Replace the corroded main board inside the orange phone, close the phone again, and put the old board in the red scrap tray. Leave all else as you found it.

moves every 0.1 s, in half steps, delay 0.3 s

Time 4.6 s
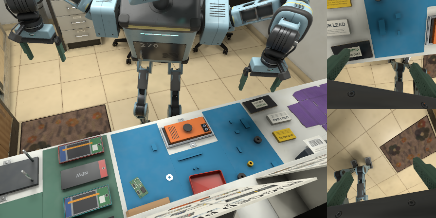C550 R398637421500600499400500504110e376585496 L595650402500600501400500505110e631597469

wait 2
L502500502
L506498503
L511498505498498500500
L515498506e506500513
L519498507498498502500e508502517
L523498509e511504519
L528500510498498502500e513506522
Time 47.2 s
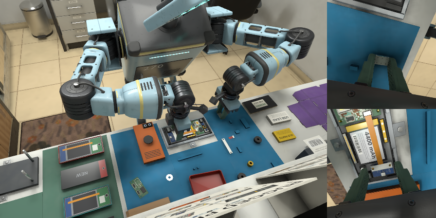C550 R520685373500600500532500405048e444627362 L570693403500600500469500595024e637625442

hold
hold
hold
hold
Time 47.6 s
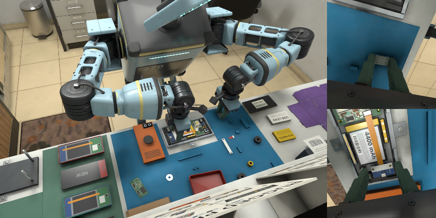C550 R520685373500600500532500405048e444627362 L570692403500600500469500595024e637625442

hold
R502498500
hold
R502500500
hold
hold
L500500500
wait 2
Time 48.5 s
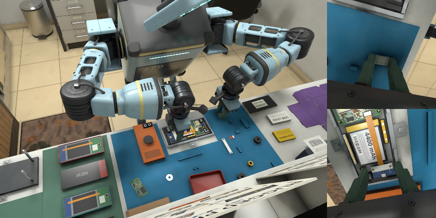C550 R520685373500600500532500405048e444627362 L570692403500600500469500595024e637625442

hold
R500504500 L500500500500500500510
R500510500 L500500500500500500508
R500514500
R500512500 L500498500
R500510500 L500486498
R500508500 L497470496500500502500
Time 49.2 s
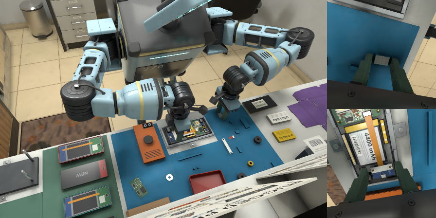C550 R520686373500600500532500405048e444628362 L570692403500600500469500595032e637625442

L486454488497500508500
R500502500500500500460 L475448477494500517468
R500500500500500500460 L461456465491500525500
R500500500500500500460 L452474458490500532500
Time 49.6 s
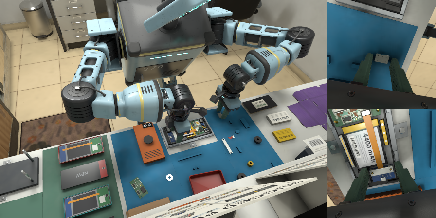C550 R520688373500600500532500405048e444629362 L570688403499600500469500595032e637623443

R500500500500500500490 L447488453489502536500e501516496
R500500500500500500490 L447496453487500538500
R500500500500500500490 L447502453487500536500
L449504453487500536500
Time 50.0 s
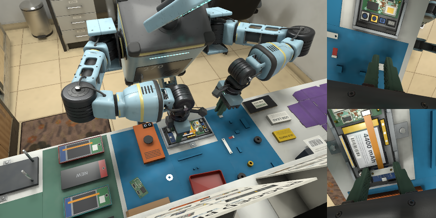C550 R520688373500600500532500405042e444629362 L561680395479598494470499595000e637624442

L454510460488500532500
L463518467491500525500
L477524479494500515500
L491524491497500506500
